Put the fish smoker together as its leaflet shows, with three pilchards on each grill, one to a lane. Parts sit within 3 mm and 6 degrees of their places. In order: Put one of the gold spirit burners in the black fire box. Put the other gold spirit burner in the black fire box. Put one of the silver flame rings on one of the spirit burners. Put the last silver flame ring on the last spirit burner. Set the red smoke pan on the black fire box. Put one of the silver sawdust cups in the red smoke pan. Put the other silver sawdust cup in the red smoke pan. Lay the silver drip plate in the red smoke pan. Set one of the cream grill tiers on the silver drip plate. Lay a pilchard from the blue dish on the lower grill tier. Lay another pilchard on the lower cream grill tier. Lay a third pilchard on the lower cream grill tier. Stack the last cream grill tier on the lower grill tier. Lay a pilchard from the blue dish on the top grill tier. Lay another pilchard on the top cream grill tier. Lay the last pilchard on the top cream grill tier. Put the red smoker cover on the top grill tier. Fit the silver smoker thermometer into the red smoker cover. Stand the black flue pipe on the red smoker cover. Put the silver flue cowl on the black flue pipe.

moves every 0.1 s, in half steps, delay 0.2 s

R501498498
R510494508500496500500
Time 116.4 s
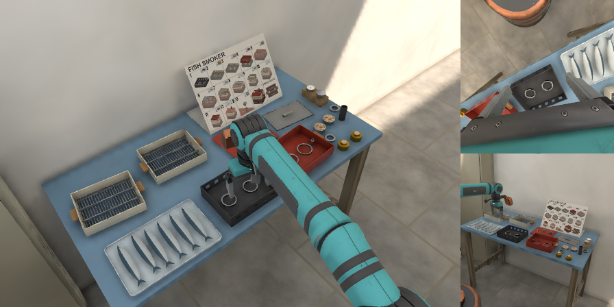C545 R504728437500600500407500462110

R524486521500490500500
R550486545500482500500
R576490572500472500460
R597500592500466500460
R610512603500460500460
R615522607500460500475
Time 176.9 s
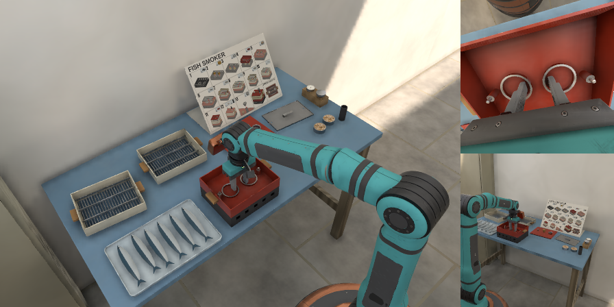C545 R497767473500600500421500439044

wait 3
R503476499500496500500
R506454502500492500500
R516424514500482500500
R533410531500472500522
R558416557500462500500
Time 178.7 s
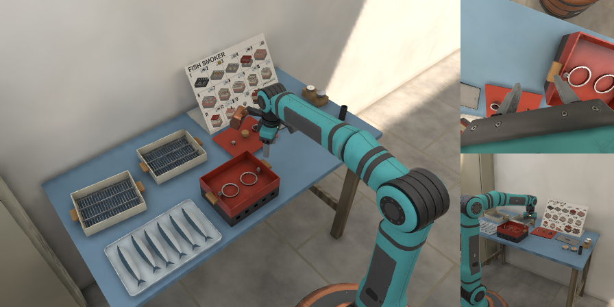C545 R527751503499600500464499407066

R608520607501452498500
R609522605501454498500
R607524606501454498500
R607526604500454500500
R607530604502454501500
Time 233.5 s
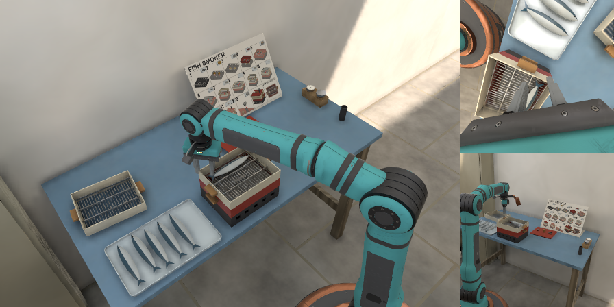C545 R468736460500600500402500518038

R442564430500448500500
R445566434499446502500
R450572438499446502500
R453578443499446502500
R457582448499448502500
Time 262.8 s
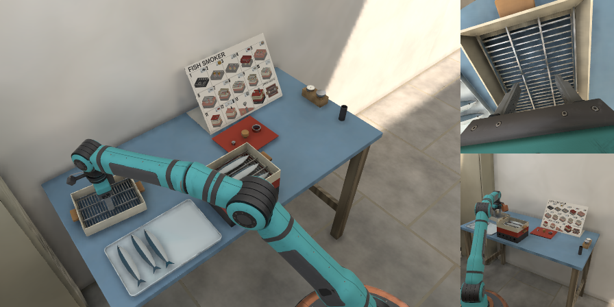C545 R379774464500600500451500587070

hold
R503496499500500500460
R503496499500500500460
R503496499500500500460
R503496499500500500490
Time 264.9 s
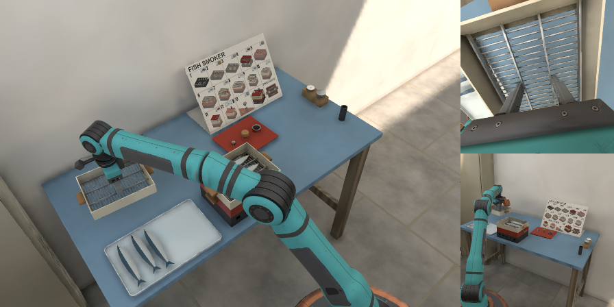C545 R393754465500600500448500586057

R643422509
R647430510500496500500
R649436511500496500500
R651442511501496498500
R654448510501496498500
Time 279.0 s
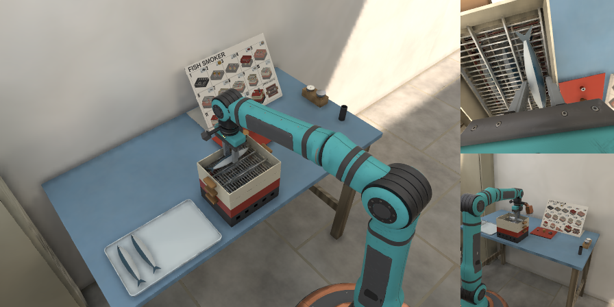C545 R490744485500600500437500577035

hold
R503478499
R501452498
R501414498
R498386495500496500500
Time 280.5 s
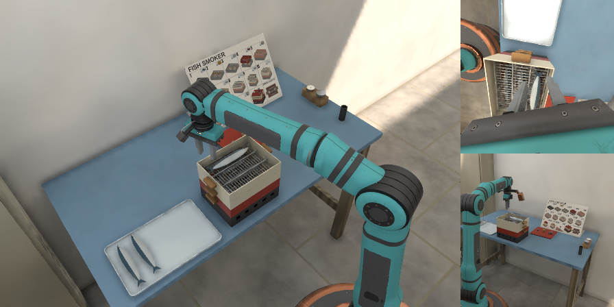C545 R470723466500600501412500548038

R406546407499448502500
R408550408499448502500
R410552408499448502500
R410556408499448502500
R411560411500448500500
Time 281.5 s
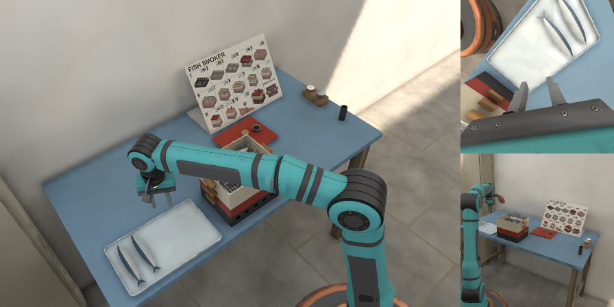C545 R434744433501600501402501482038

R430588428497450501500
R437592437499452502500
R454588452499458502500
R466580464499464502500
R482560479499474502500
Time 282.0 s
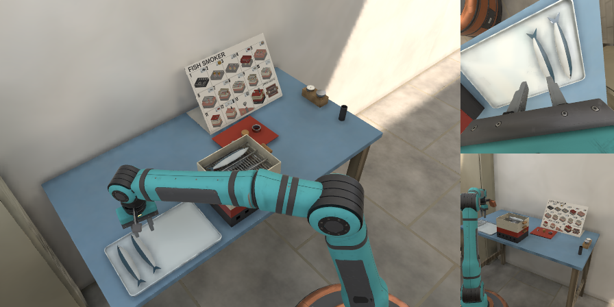C545 R421758421501600500411500454038

R491540488500482500500
R498522493
R501508498500496500500
hold
hold
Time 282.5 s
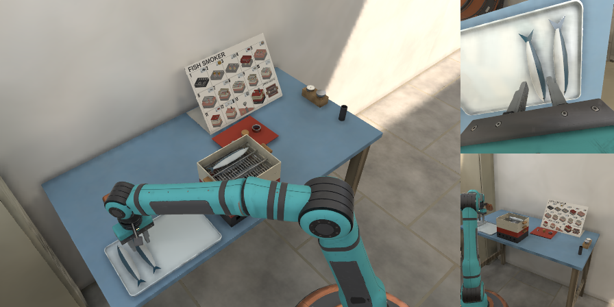C545 R416770416500600500421500438038

hold
R503506499
R503518499
R503534499
R503542499
R503538499
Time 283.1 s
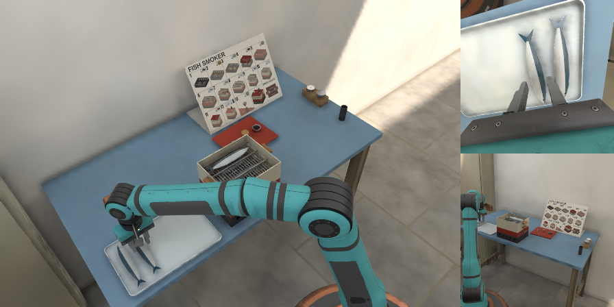C545 R416772416500600500421500438038

R503528499
hold
R503506499
hold
R503498499500500500497
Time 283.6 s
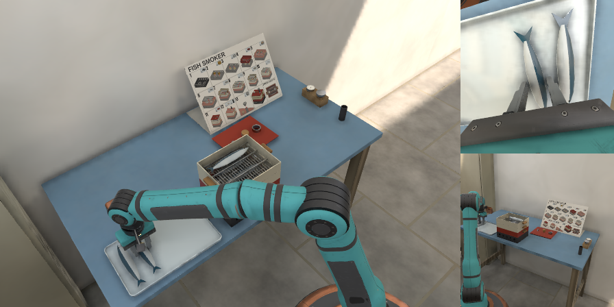C545 R416778416500600500421500438038

R503498499500500500496
R503496499500500500497
hold
R503496499499500502497
hold
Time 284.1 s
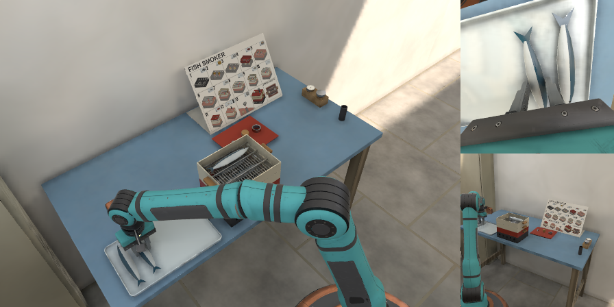C545 R416779416500600500421500438032

hold
hold
R503476499500502500500
R502450501500504500500
R508412503502512501500
R514384509502522501500
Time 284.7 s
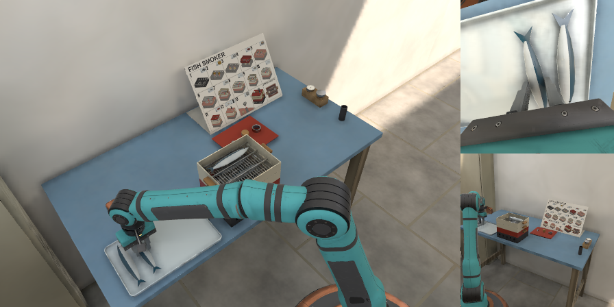C545 R416779416500600500421499438030

R527368518500536500500
R543366528500544500500
R560372541500550500500
R574380550500552500500
R585392558500552500500
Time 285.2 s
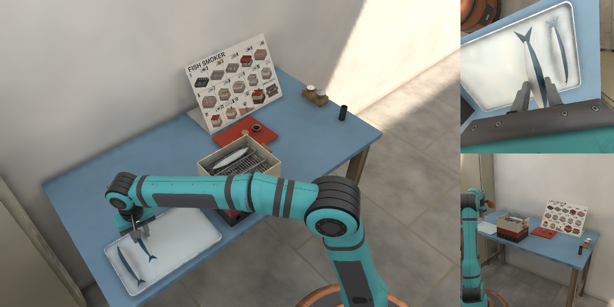C545 R419760418500600500413500451030

R594400563501552498500
R600410570501552498500
R606418572501552498500
R609428575500552500500
R613434576500552500500
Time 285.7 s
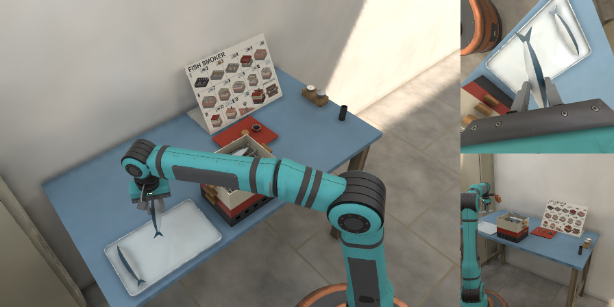C545 R434739429500600500402500483030

R614440579500552500500
R616446580501554498500
R617454582501554498500
R619460583501554498500
R621468584501552498500
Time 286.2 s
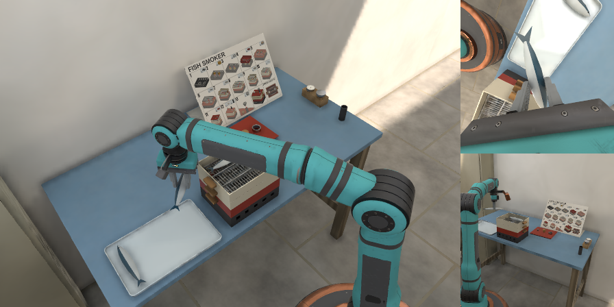C545 R453728442499600500401499514030

R621474584501552498500
R623484584501552498500
R623496584501552498500
R617514582501550498500
R609532575503548499500
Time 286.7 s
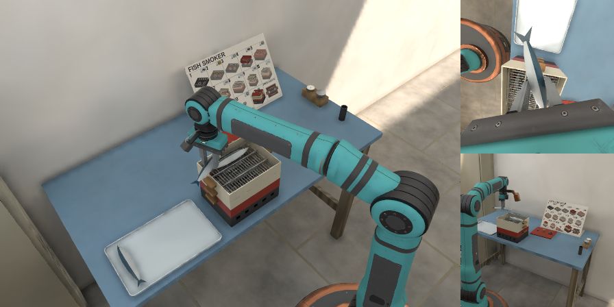C545 R477722459500600499413500550030

R589548561503544499500
R567556545502538501500
R541550527500528500500
R522540514500518500500
hold
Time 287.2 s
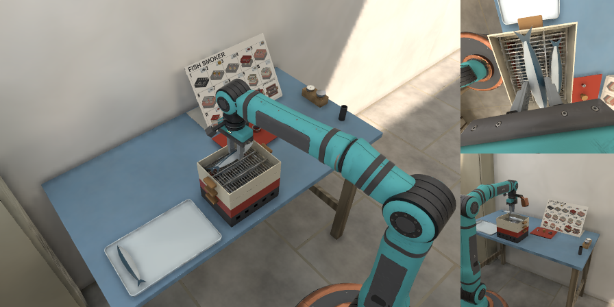C545 R496727472500600500433500574030

hold
R503502499
hold
hold
hold
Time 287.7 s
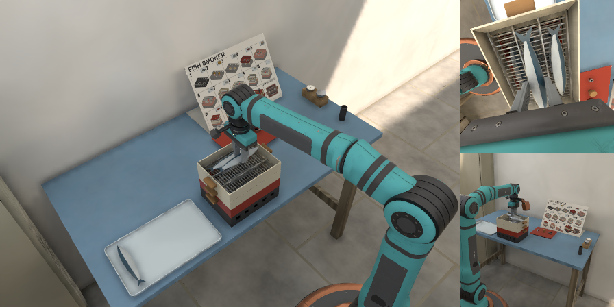C545 R498732474500600500439500579030

R503512499
R502528501
R502548501
R502558501
R501554498
R501540498
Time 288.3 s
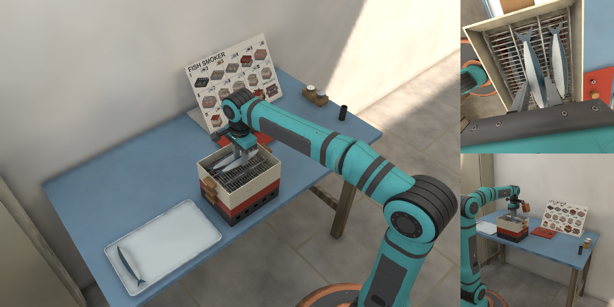C545 R498737474500600500439500579030

R501522498
hold
hold
R503498499
hold
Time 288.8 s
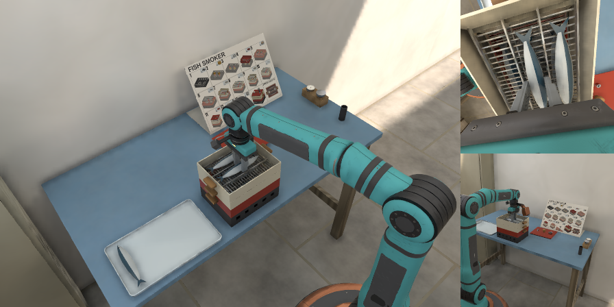C545 R498744474500600500439500579030

hold
R503498499500500500505
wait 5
R501476496500498500500
R496454494502494501500
R478428479502482501500
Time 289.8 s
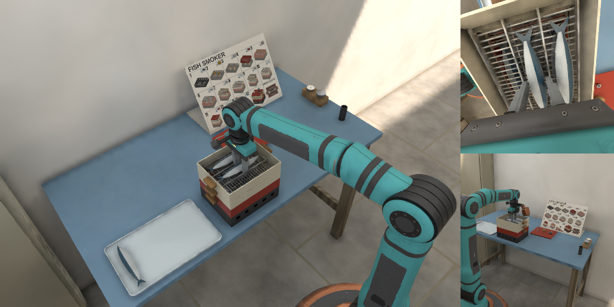C545 R498744474500600500439500579035

R456414463502470501503
R427424442500460500500
R405442426500454500500
R391468414500452500500
R384486410500450500500
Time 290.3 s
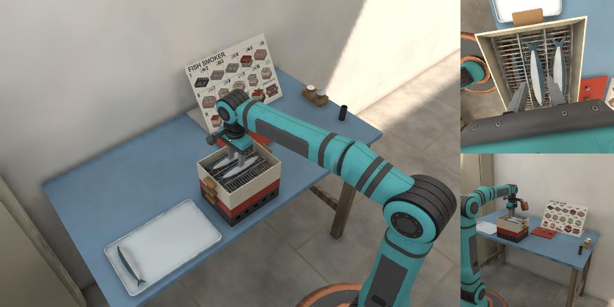C545 R493733470500600501430500571038

R382500407499450502500
R382510407497448501500
R382518407497450501500
R382524407499450502500
R382530407499450502500
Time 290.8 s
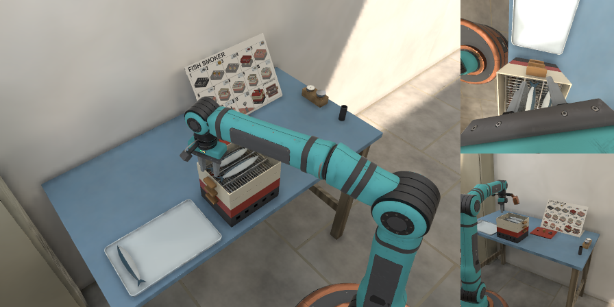C545 R472730455500600501411500545038

R384536408499450502500
R386540410499450502500
R386544410499450502500
R387548411499450502500
R389552412499448502500
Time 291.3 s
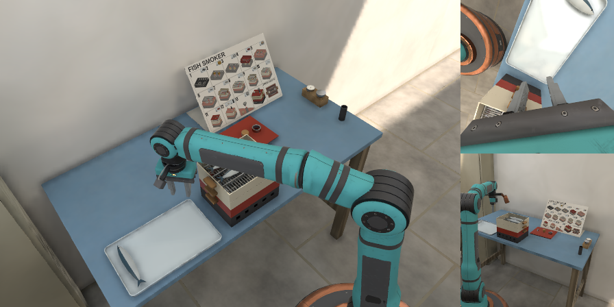C545 R449735438500600501401500514038

R391558414499448502500
R392564415499450502500
R395570418499450502500
R399576421499450502500
R407584427500450500500
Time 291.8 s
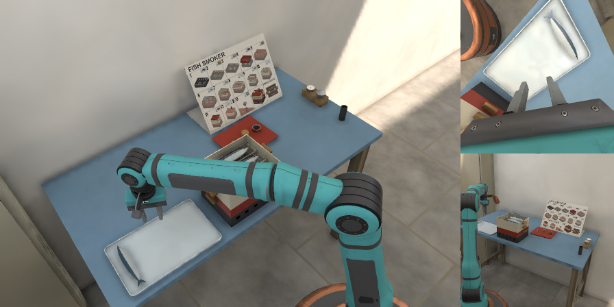C545 R428746422500600501402500480038

R417590434500452500500
R436588447500458500500
R454580462499466502500
R472560477497476501500
R486542486499484502500
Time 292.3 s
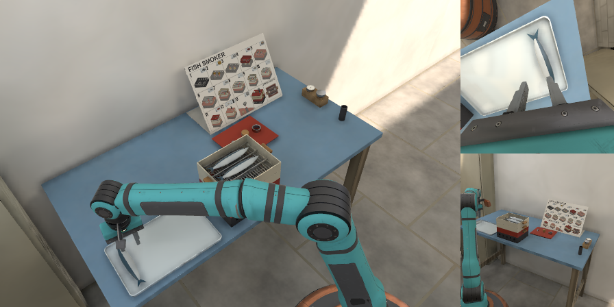C545 R410762409500600501413501451038

R496522494
hold
R503502499
hold
hold
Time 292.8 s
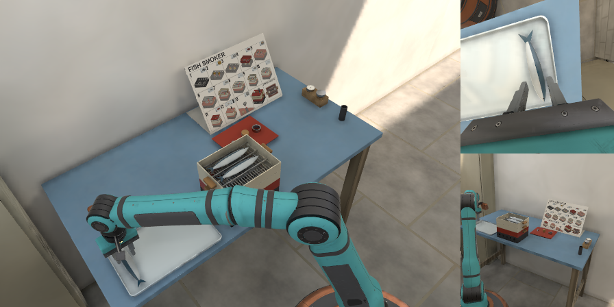C545 R406770406500600500419500441038

hold
R503506499
R503518499
R502534501498498499500
R500542500
R500538500
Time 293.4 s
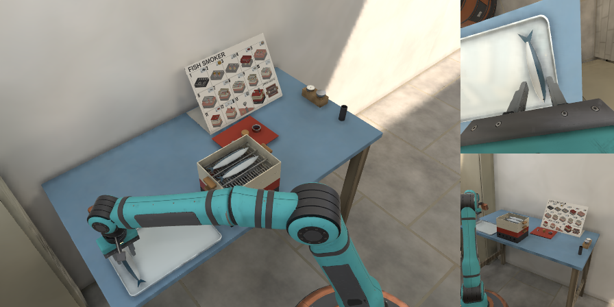C545 R406772406500600500419500441038

R503528499500500500500
R503514499
hold
R503500499
R503498499500500500497
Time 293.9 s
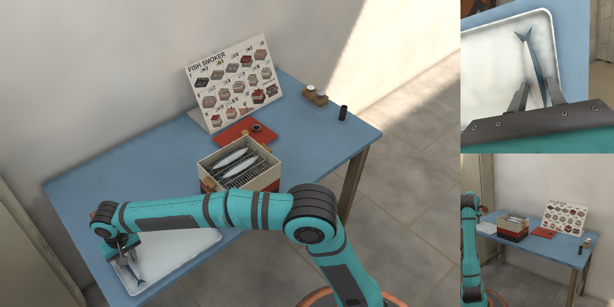C545 R406778406500600500420500440038

R503498499500500500496
hold
R503496499500500500497
hold
R503496499500500500497
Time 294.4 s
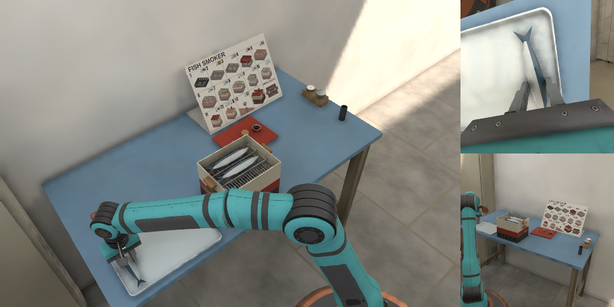C545 R406779406500600500420500440034

hold
hold
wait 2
R502474501
R504448501500502500500
R513410507500512500500
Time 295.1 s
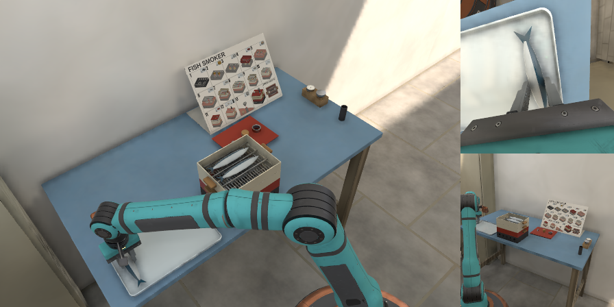C545 R406779406500600500420500440030

R529384515500524500500
R552374527502536501500
R573374539501544503500
R593384550502548501500
R604396559500550500500
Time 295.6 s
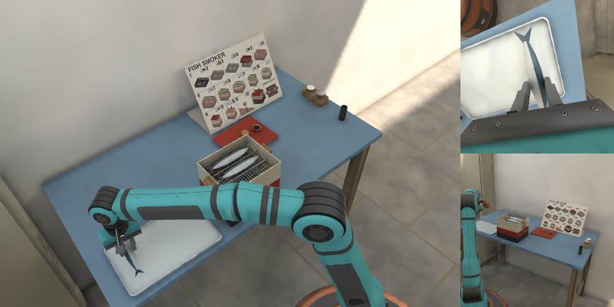C545 R410762408500600500413500450030

R613408564500552500500
R618416568500552500500
R624422570500552500500
R626426570500552500500
R628434571501552498500
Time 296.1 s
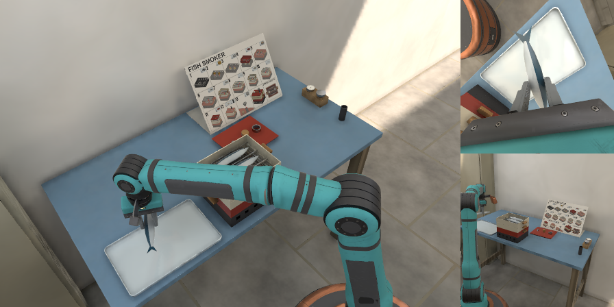C545 R430744419499600500402499481030

R629438572501552498500
R631442574501552498500
R632446575501550498500
R634450576500550500500
R634456576500550500500
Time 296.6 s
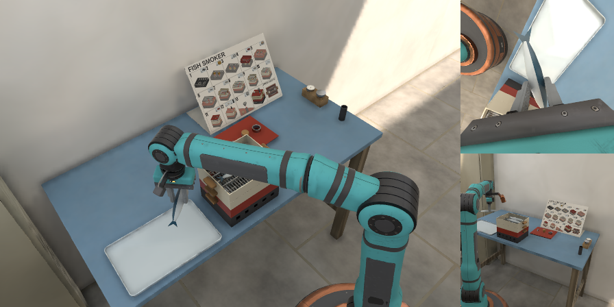C545 R453732433500600500401500515030

R636462576500552500500
R636466578501552498500
R637476579501552498500
R637484579501552498500
R636498578501550498500
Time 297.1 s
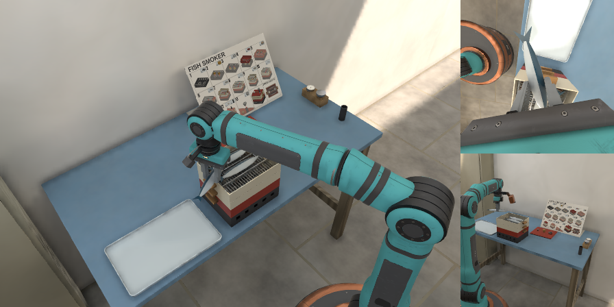C545 R478725447499600499412500547030

R629514574501548498500
R607534562503544499500
R583548547503538499500
R553548530503528499500
R529538515501518498500
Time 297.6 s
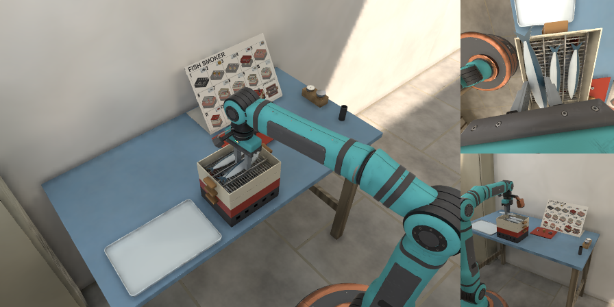C545 R502726461499600499431500572030

hold
R506510502
hold
hold
hold
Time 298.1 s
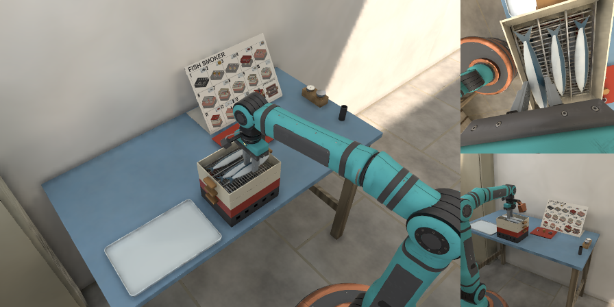C545 R507732463500600500439500579030

hold
R501512498
R501528498
R501548498
R501560498
R501554498
R501540498
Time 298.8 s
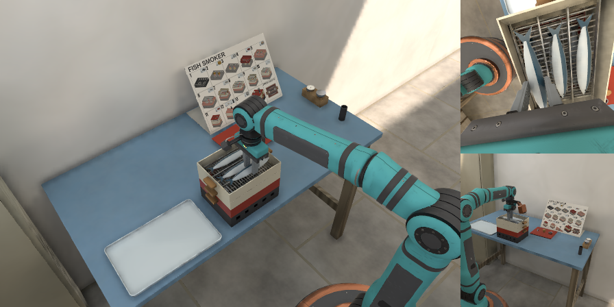C545 R507736464500600500439500579030

R503522499
hold
hold
hold
R501496498
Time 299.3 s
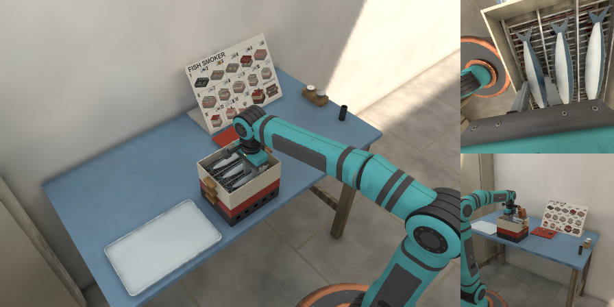C545 R506744464500600500439500579030

hold
hold
hold
R503498499499500502505
hold
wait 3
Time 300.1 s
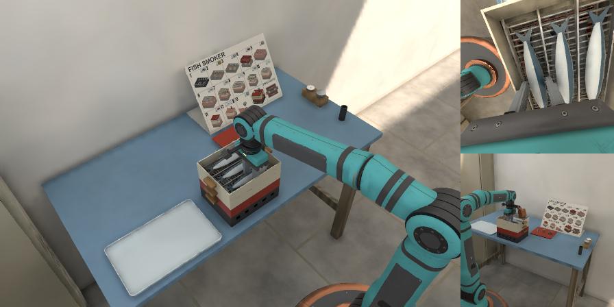C545 R506744464500600500439500579035

hold
R501478498
R501454498
R501416503
R501390509502498501500
R500384536502492501500
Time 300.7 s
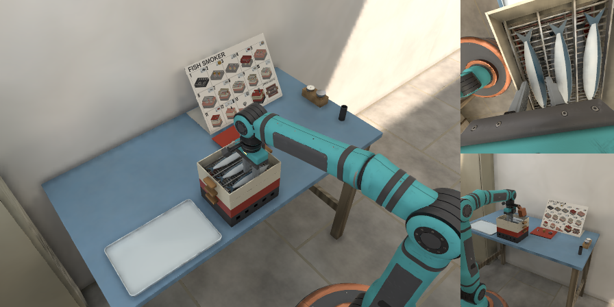C545 R506741464499600499439500579035

R500396566500488500513
R498426599500484500500
R496456624500482500500
R497484639500480500500
R497504645501478498500
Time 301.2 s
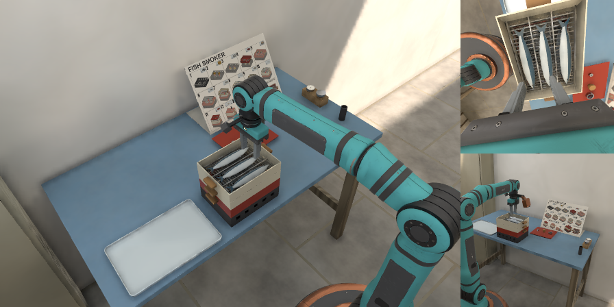C545 R506722473499600500434500575048

R496518647501478498500
R497528645503480499500
R498538644502480501500
R498546642502480501500
R497554639502480501500
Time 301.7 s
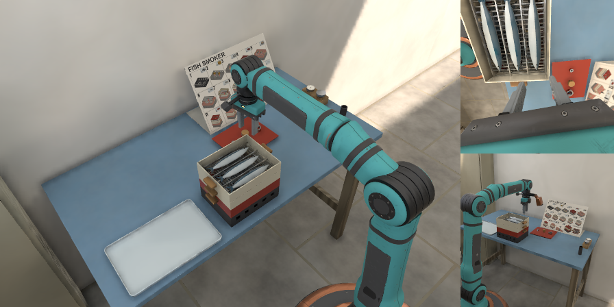C545 R505724500500600500425500566048

R496562635502480501500
R497572628502480501500
R499580623502480501500
R499590616502480501500
R498600606500480500500
